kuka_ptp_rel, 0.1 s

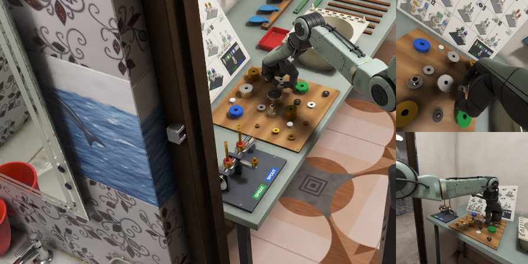R joints -38 17 78 10 -68 -21, 505 396 18, -7 -12 -99, 53 84 -14, 7, tips 22 37 129, 24 73 130, 8 52 82, -13 49 73. Torso joints 789. Camera -1084 283 1347, 71 18 -68, 15 -98 -10

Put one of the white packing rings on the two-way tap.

PTP_REL {A1 -0.67, A2 -0.70, A3 3.67, A4 0.19, A5 -2.96, A6 0.77}
GRIP(3.7)
